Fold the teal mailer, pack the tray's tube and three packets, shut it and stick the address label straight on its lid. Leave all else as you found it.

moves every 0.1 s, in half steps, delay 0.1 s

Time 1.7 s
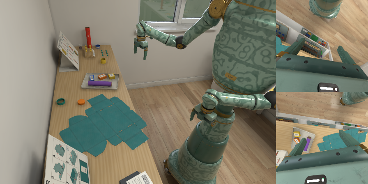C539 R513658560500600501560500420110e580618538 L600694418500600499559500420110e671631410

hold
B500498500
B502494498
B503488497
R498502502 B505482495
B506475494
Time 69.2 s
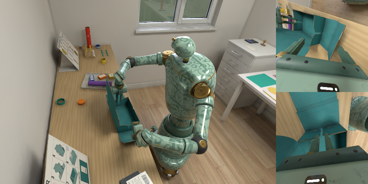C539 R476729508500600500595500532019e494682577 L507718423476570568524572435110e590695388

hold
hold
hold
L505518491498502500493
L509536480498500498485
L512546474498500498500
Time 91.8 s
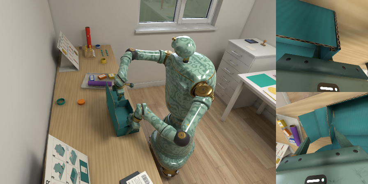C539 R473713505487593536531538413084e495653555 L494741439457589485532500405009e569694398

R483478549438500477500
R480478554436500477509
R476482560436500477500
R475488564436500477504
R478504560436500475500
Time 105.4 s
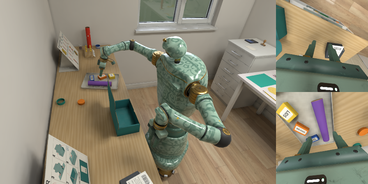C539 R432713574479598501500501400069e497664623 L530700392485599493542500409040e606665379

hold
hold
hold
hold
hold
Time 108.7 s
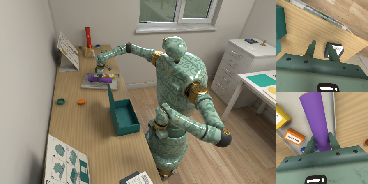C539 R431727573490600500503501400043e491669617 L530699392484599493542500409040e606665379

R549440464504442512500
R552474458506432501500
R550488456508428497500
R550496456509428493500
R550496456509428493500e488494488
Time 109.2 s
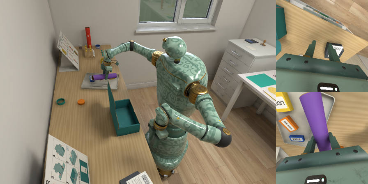C539 R443716563484599496554506416043e496666623 L531699392484599493542500409040e606665379

R552496456507428493500e488492488
R552494456507430493500
R552496454507430495500
R551496450507430495500
R554496442507430495500
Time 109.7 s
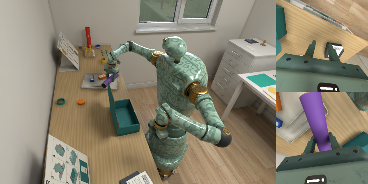C539 R456715551492600496594506466043e492665619 L530699392484599493542500409040e606665379

R555496431508430497500
R556498411507434503500
R557500391505442507500
R550502373502460512500
R541502367498480516500
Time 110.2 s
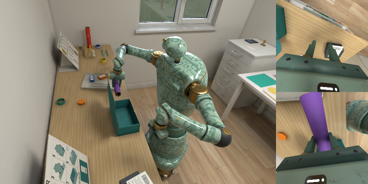C539 R470715529492600498597508524043e481665604 L531699392484599493542500409040e606665379

R533502364493494519500
R530504360491498520500
R528504358491500522500
R528504358491502522500
R528504360491502522500
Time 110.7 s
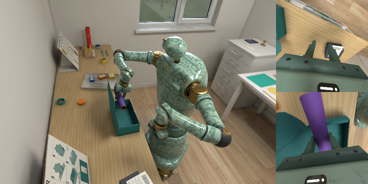C539 R478716493475597493592526530043e472664569 L530699392485599493542500409040e606665379

R528502371491502520500
R516500417492502513500e518506418
R505498467495502507500
hold
hold
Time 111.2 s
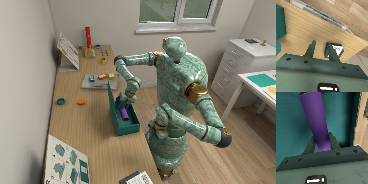C539 R483717471464593490589537528043e475664543 L530699391484599493542500409040e606665379

hold
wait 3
R500498502
hold
hold
hold
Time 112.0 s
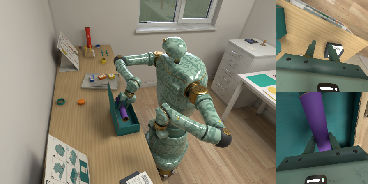C539 R483717471464593489589538527043e475664544 L531699392484599493542500409040e606665379

R494528499
R487558496
R483572496
R485570496
R485568496
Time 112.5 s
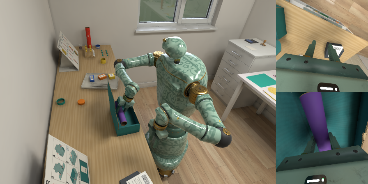C539 R480728470464593489589537527043e475671544 L530699391484599493542500409040e606665379

R487562496
R492546497
R496530499500500500510
R498514500
hold
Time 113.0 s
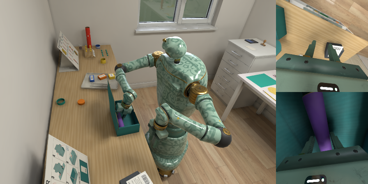C539 R477741470464593490589537527053e476681544 L531699392484599493542500409040e606665379

hold
hold
hold
hold
R502472500
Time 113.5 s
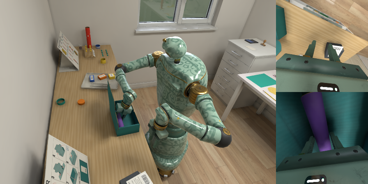C539 R477741470464593489589537527053e476681544 L531699392484599493542500409040e606665379

R504440501
R517406508
R527394520500500498500
R518408556503500492500
R501438593506500485500e480458586
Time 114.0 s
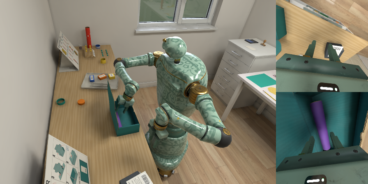C539 R481722472465593489589537527053e475669545 L531699391484599493542500409040e606665379

R487466621507500479500e483484618
R479484632509500476500e491498633
R477492635509500476500
R477496635509500476500
R475496635509500476500
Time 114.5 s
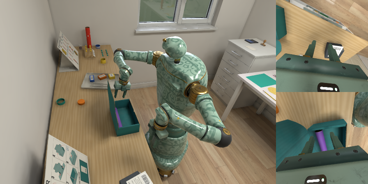C539 R477715504482598494594519529053e472664574 L530699392484599493542500409040e606665379

R474496637509500478503
R473496635510500484500
R473496635509500491506
R469496634508498499500
R467498634507498503505
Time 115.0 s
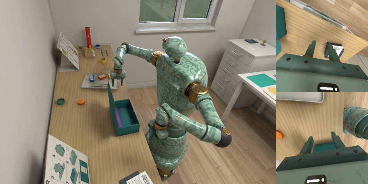C539 R470714538496600500595504530060e482664606 L530699392484599493542500409040e606665379

R467500634507498505500
R467500634507498507505
R465498634505498509500
R465498636506498511505
R465500636506498511500
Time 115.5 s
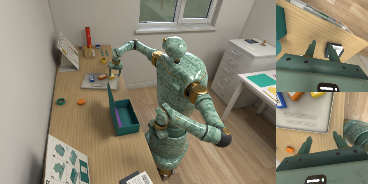C539 R461713572490599504594508532075e503665629 L530699392484599493542500409040e606665379

R465500632505496509505
R465498632505496509500
R468498624505498509500
R481498580505500507500
R494500531
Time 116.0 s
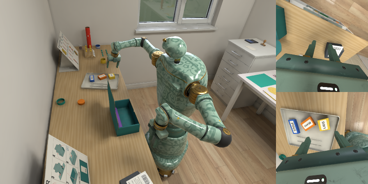C539 R453713605482598507592515535080e522663640 L531699392484599493542500409040e606665379

hold
hold
R500498500
hold
R498516500497500494497
R496548501494498485500
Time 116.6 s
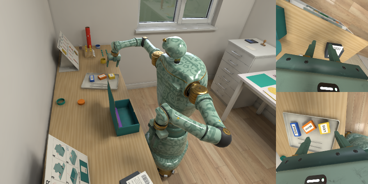C539 R453713606481598508592515535080e524663640 L531699392484599493542500409040e606665379

R494574501491498477500
R492580503490500475497
R494580503491500481500
R498578500494500489497
R500568500
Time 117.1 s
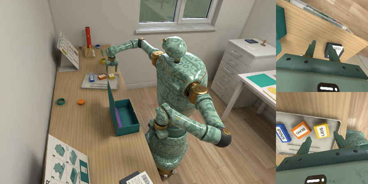C539 R451730607498600501594502535074e517665637 L530699392484599493542500409040e606665379

R500550500500500500497
R500530500
R500512500500500500497
hold
R502498502500500500497
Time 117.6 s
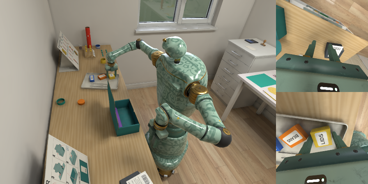C539 R451742607500600500594500535065e513666636 L531699392484599493542500409040e606665379

hold
R500498500500500500497
hold
R500498500500500500497
hold
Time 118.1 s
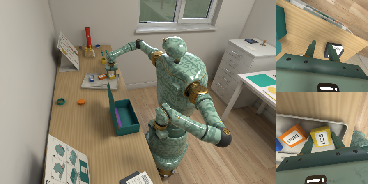C539 R451742607500600500594500535059e513666636 L531699392484599493542500409040e606665379

R502500502500500500497
hold
R500500500
R500500500500500500497
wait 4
R502500500
hold
hold
R502476500500500502500
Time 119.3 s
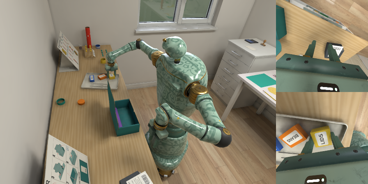C539 R451742607500600500594500535054e514666636 L531699392484599493542500409040e606665379

R504446499503500506500
R509408495507502517500e537490519
R516390484510506527500e548494523
R525402450509524523500
R532432414504542516500
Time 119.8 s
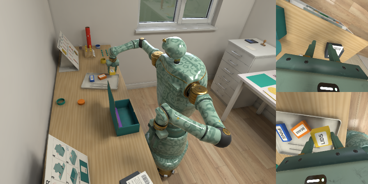C539 R453726605489599504594509534054e521664639 L530699392485599493542500409040e606665379

R534468386497554505500
R534486374492562499500
R538494371491564495500
R537496369489564496500
R537496369489564496500
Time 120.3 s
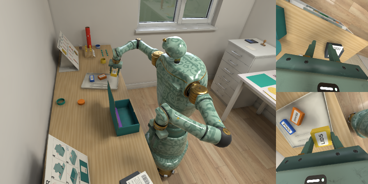C539 R461716578487599510598514487054e508665633 L530699392485599493542500409040e606665379

R537496369489564496500e411498420
R538496371489564496500
R538494371489564496500
R538496371489564496500
R538496373489562496500
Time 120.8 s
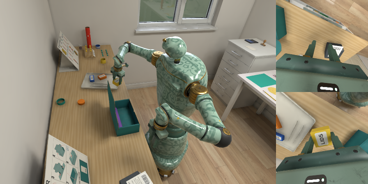C539 R470715544495600507576508435054e486665611 L530699392484599493542500409040e606665379

R538496371490558497500
R538498371492550497500
R538500371492540497500
R538504373493530497500
R540506373496518499500e489498370
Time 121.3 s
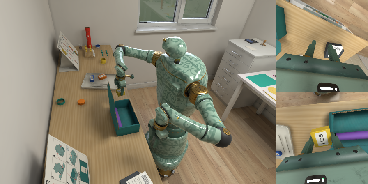C539 R480715511499600502538502407054e473659582 L530699392484599493542500409040e606665379

R542508371496508501500e499504371
R542508371496504501500e509506371
R537508381e519506380
R523506424
R510502470
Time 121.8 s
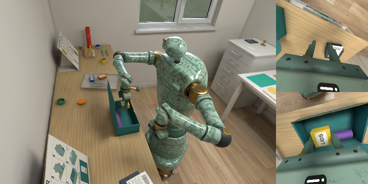C539 R490717479500600501529501404054e474659548 L531700391485599493542500409040e606665379

hold
hold
hold
hold
R500528500
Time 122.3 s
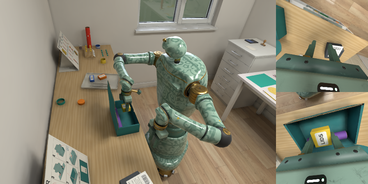C539 R491717475500600500529500404054e475659545 L530699391484599493542500409040e606665379

R500556500
R500572500
R500570500
R500568500
R498562500
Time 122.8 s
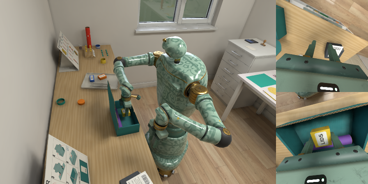C539 R491730475500600500529500404054e475668545 L530699391484599493542500409040e606665379

R492546499
R485530496
R481514495
R481506495500500500510
hold
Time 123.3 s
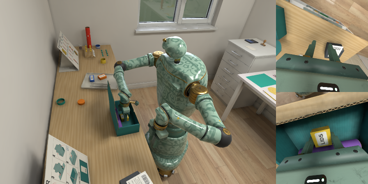C539 R488742474500600500529500404054e475676544 L531699392484599493542500409040e606665379

R496498499
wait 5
R500498502
hold
hold
hold
R502470502
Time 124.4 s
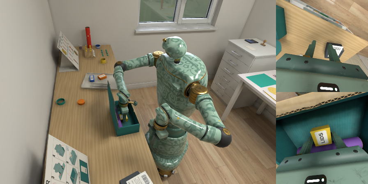C539 R486741474500600500529500404064e475676544 L531699392484599493542500409040e606665379

R504438501e495466505
R513404506
R519392517500498500500
R500410555502494502500
R475442593503492504503
